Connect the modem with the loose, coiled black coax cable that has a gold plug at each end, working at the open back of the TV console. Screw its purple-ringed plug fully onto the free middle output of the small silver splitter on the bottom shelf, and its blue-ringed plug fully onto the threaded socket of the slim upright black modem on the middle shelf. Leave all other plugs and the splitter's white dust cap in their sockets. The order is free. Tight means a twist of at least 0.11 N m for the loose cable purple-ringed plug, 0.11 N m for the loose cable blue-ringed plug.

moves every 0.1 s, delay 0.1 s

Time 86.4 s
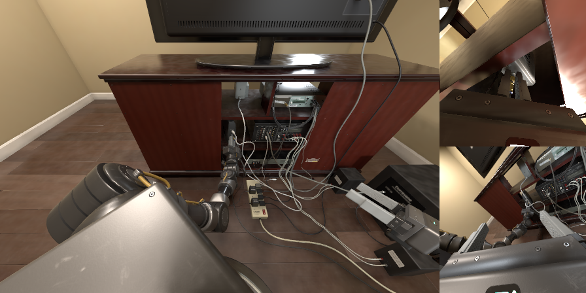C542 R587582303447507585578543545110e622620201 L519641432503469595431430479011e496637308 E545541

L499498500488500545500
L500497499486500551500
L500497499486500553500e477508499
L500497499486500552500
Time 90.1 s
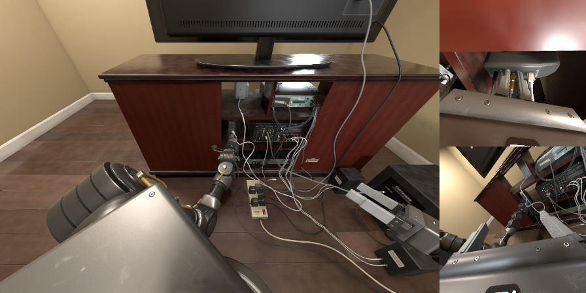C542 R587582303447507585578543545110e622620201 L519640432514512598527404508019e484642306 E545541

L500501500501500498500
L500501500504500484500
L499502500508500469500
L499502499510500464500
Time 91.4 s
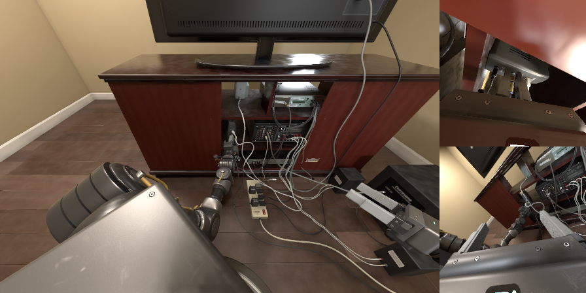C542 R587582303447507585578543545110e622620201 L518641432515490598477403493012e487642304 E545541

L500498500490500535500
L500498500492501531500
L500499500495500520500
L500499500498500510510
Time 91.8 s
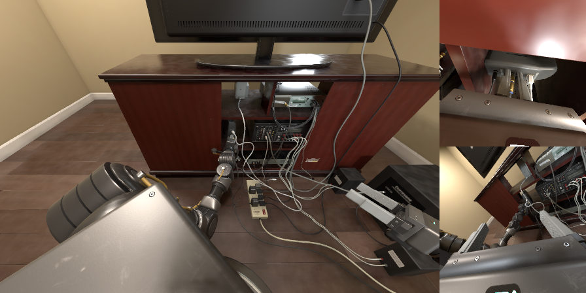C542 R587582303447507585578543545110e622620201 L518641432515508598517402506012e485642305 E545541

L500499500500500504506
hold
hold
L500500500501500497500
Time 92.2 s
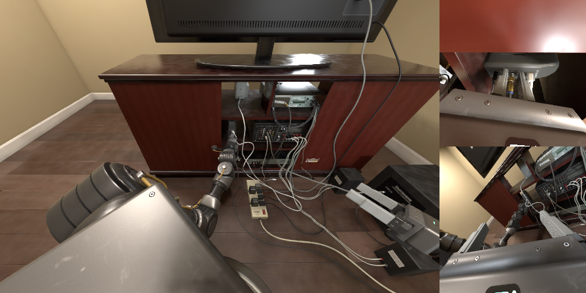C542 R587582303447507585578543545110e622620201 L518640432515512598526404508017e485642306 E545541

L500501500506500480500e498501496
L500502500511500461500
L500503500514500448500
L500501499515501445500
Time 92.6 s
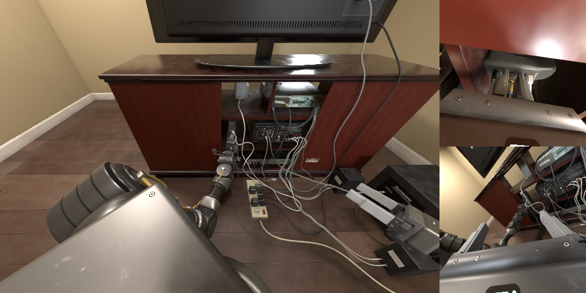C542 R587582303447507585578543545110e622620201 L518641432516501599502400500018e485643305 E545541

L501501499514501451500
L500501499511500462500
L501500500507500476500
L500499500504500487482
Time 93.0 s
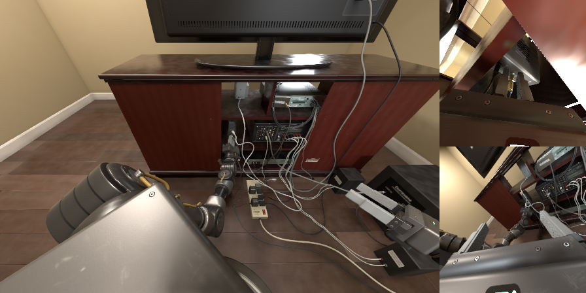C542 R587582303447507585578543545110e622620201 L519642432508474596442420483018e493639307 E545541

hold
hold
hold
L500498500499499503500
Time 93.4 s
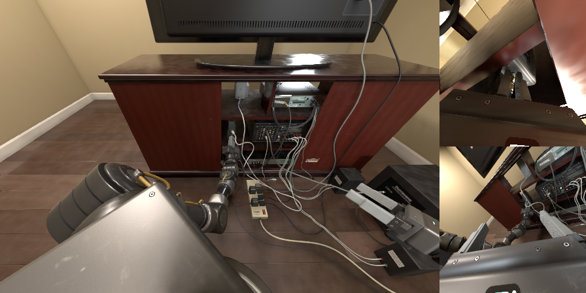C542 R587582303447507585578543545110e622620201 L519642432505469595433428480012e495638308 E545541

L500498500495499520500
L499498500490500539500
L499497500486500552500
L499497500485500554500
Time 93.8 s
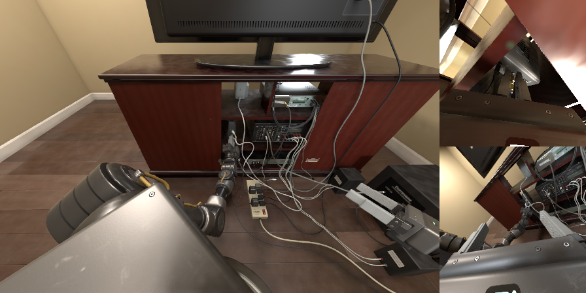C542 R587582303447507585578543545110e622620201 L519642432511479597453413486012e491640305 E545541

L500497499487500548500
L500497499490500538500e489501507
L500498499495500524500
L500498500498500513500
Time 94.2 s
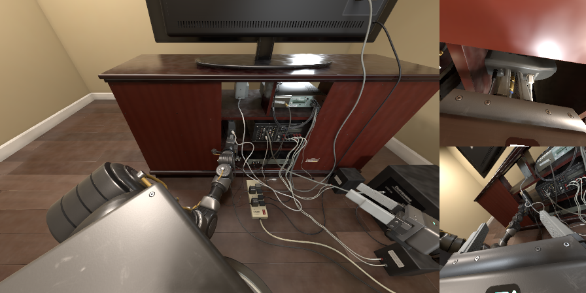C542 R587582303447507585578543545110e622620201 L518641432515507599515401505012e484643305 E545541

hold
hold
hold
hold
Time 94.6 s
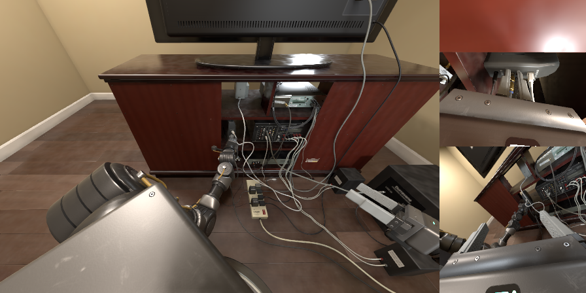C542 R587582303447507585578543545110e622620201 L518641432514512598526404507012e483643306 E545541

hold
L500500500500500500510
L500500500500500500506
hold
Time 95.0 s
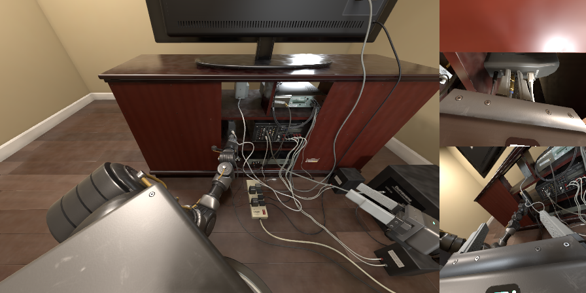C542 R587582303447507585578543545110e622620201 L518641432515512598526404507012e483642306 E545541

hold
L500500500501500497500
L498501500505500480500
L496502500511500461500
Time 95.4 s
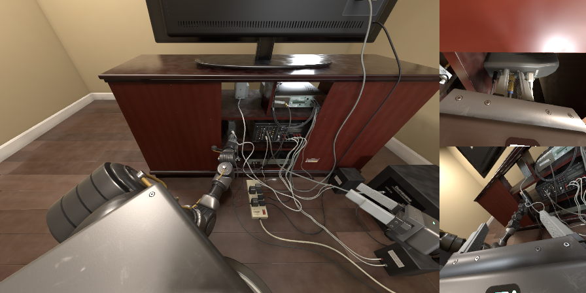C542 R587582303447507585578543545110e622620201 L518640432515511598525403507018e483643306 E545541

L497504499515500448500
L499502499516500446500
L501502499514501452500
L501501500511501462500
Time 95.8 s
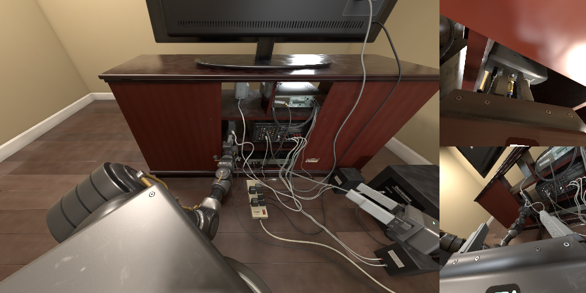C542 R587582303447507585578543545110e622620201 L518642432513484598466407489018e488642304 E545541

L501500500507500476500
L500499500504500487482
L500499500
hold
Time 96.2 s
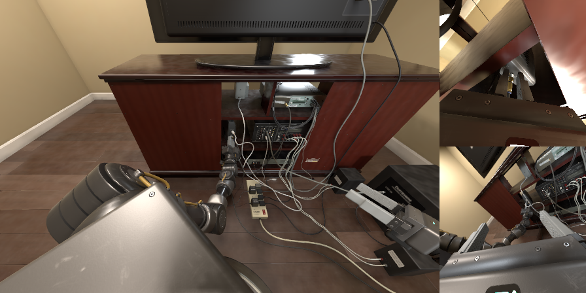C542 R587582303447507585578543545110e622620201 L518642432505470595434427480013e494639308 E545541

hold
L500499501499499503500
L499498501494499519500
L499497500489500539500
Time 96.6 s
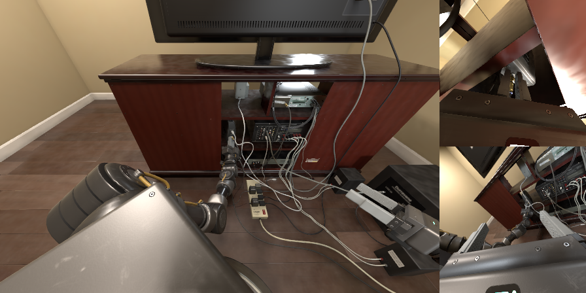C542 R587582303447507585578543545110e622620201 L518642432505470595434427480012e494638308 E545541

L498496499486500552500
L499496499485500554500
L500496499487500548500
L500496499490500537500
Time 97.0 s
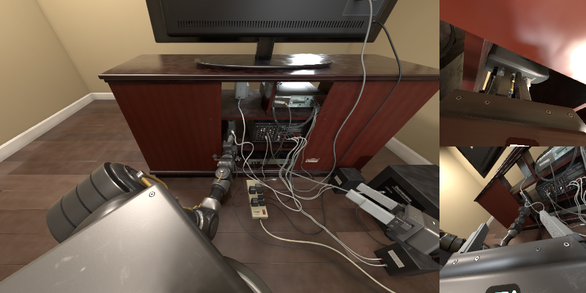C542 R587582303447507585578543545110e622620201 L517641432515495599488401496012e485643304 E545541

L500497499495500523500
L500498500497500513510
L500499501499500506506
hold
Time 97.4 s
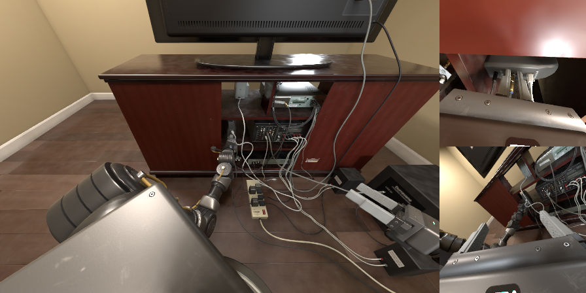C542 R587582303447507585578543545110e622620201 L517641432514511598525403507012e484643305 E545541

hold
L500501500501500496500
L500502500506500479500
L500503500511500461500e502502494
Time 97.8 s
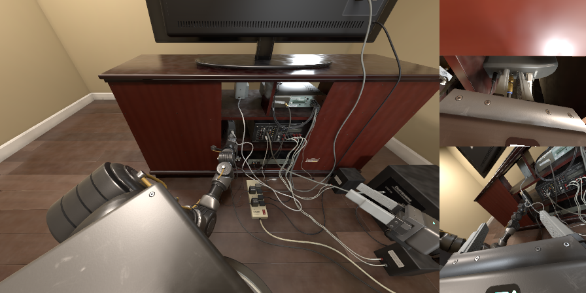C542 R587582303447507585578543545110e622620201 L517640432514511598525403507018e484643306 E545541

L500504500514501448500
L500503499515501446500
L501502499514500452500
L501501499512500462500
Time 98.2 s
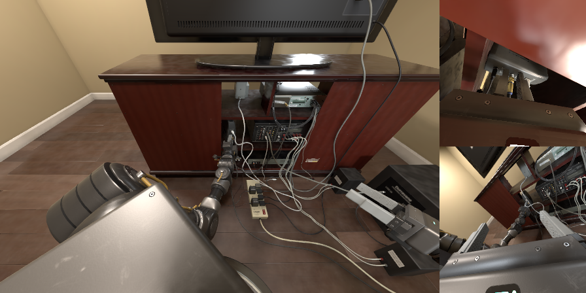C542 R587582303447507585578543545110e622620201 L517641432514485598466406490018e487642305 E545541

L501501500508500475500
L500500500504500487482
L500500500501500495500
hold
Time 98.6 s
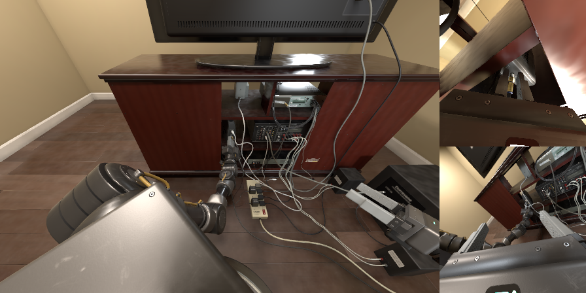C542 R587582303447507585578543545110e622620201 L518642432505469595434428480018e494639308 E545541

hold
hold
hold
L500499500499500503500
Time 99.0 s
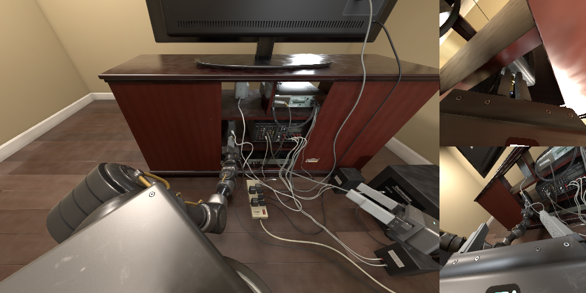C542 R587582303447507585578543545110e622620201 L518642432504469595433428480012e494638308 E545541

L499498500495500520500
L499497500489500539500
L499496500486500552500
L499496499485500554500
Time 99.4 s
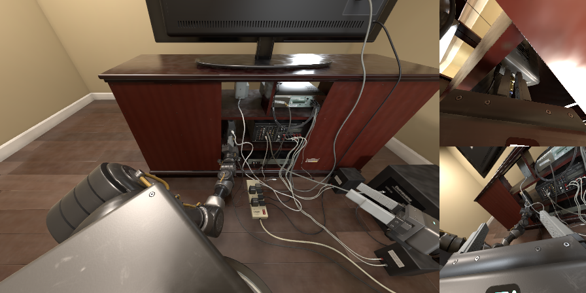C542 R587582303447507585578543545110e622620201 L518642432511479597453413486012e490641305 E545541

L500496499487500548500
L500496499490500538500
L500497500495500524500
L500498500498500513500
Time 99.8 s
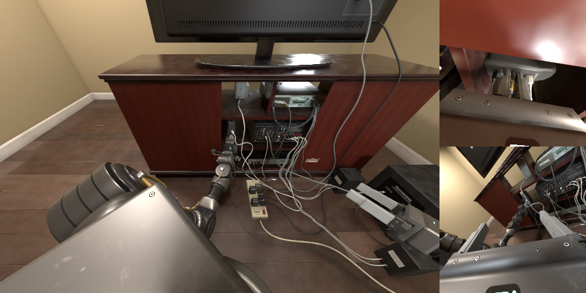C542 R587582303447507585578543545110e622620201 L517641432516507599514401505012e483643305 E545541

L500498500500500505500
hold
hold
L500499500
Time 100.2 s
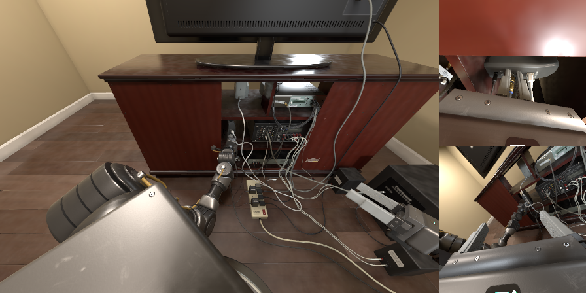C542 R587582303447507585578543545110e622620201 L517640432514512598526404508012e483643306 E545541

hold
L500500500500500500510
L500500500500500500506
hold
hold
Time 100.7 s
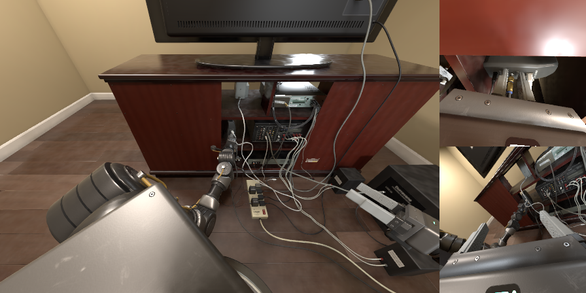C542 R587582303447507585578543545110e622620201 L517640432515512598526404508021e483643306 E545541

L500501500502500492500
L500502500506500477500
L500503500509500467500
L499503500510500466500
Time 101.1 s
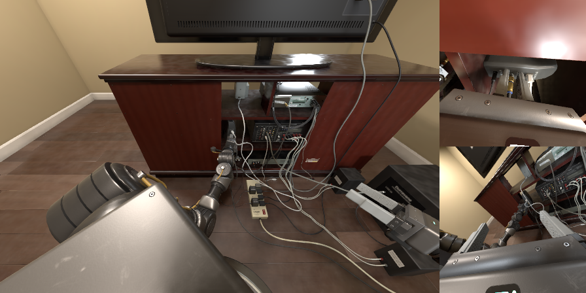C542 R587582303447507585578543545110e622620201 L518640432516507599514401504018e484643305 E545541

L500501500508500474500
L500501499505500484500
L500500500502500493482
hold
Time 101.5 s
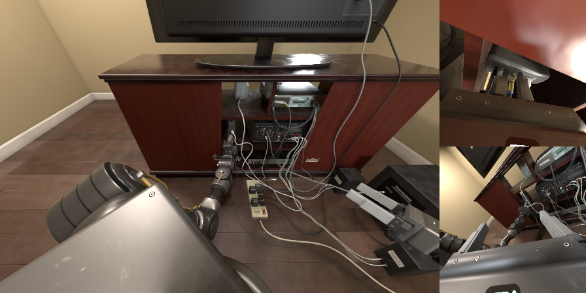C542 R587582303447507585578543545110e622620201 L517641432515490598478403493018e486642304 E545541

hold
hold
hold
hold
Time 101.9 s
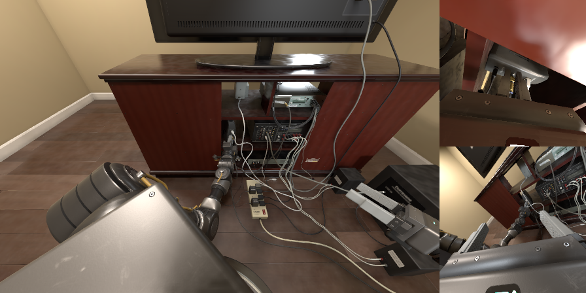C542 R587582303447507585578543545110e622620201 L517641432515489598476403493011e487642304 E545541

L500499500498500508500
L500498500494500523500
L500498500491500533500e487502504
L500498500491500535500
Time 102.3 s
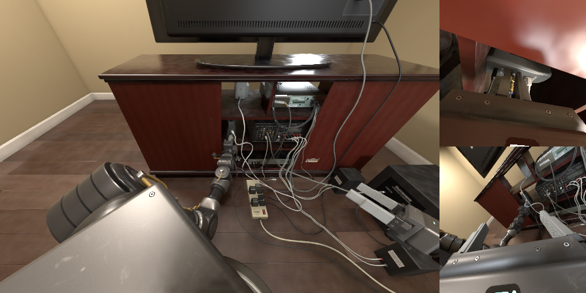C542 R587582303447507585578543545110e622620201 L517641432516498599495400499011e485643304 E545541

L500498500493500526500
L500499500496500515500
L500500500499500506510
L500500500500500502507
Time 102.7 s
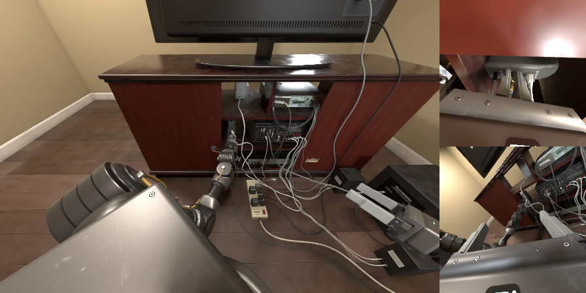C542 R587582303447507585578543545110e622620201 L517641432514512598525404508011e483643306 E545541

hold
hold
L500500500503500489500
L500501500509500470500
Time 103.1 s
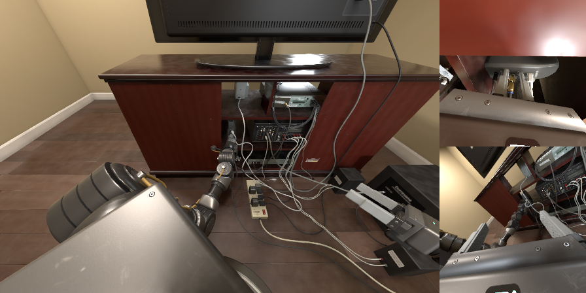C542 R587582303447507585578543545110e622620201 L517640432514512598525404508018e483643306 E545541

L500503500514500453500
L500503500516501446500
L501502499515501449500
L501502499512500456500
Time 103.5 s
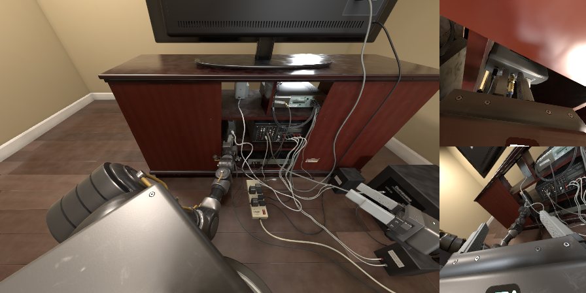C542 R587582303447507585578543545110e622620201 L517641432514488598475404492018e486642304 E545541

L501501499509500468500
L500500500506500482500
L500500500503500492482
hold
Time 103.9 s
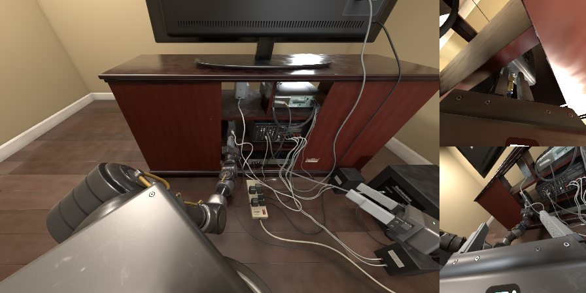C542 R587582303447507585578543545110e622620201 L518642432505469595434428480018e493639308 E545541

hold
hold
L500499501497500511500
L499498501491500530500
